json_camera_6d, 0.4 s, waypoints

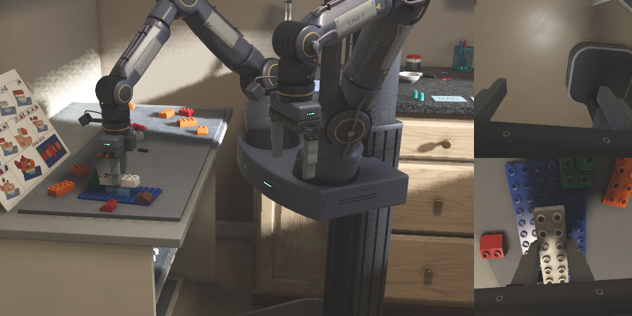R -297 48 1519, -1 94 35, 22 -34 92, 30. L 104 6 1125, -1 94 34, -41 -32 85, 110. Base. Camera 632, 1 -94 -34
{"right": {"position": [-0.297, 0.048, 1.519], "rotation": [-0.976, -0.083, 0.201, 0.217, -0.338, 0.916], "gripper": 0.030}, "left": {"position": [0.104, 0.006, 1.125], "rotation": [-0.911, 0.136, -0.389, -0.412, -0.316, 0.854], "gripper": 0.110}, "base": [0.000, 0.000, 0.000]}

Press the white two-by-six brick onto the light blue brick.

{"right": {"position": [-0.298, 0.056, 1.521], "rotation": [-0.974, -0.087, 0.209, 0.226, -0.336, 0.914], "gripper": 0.000}, "left": {"position": [0.104, 0.005, 1.126], "rotation": [-0.911, 0.136, -0.389, -0.412, -0.315, 0.855], "gripper": 0.110}, "base": [0.000, 0.000, 0.001]}
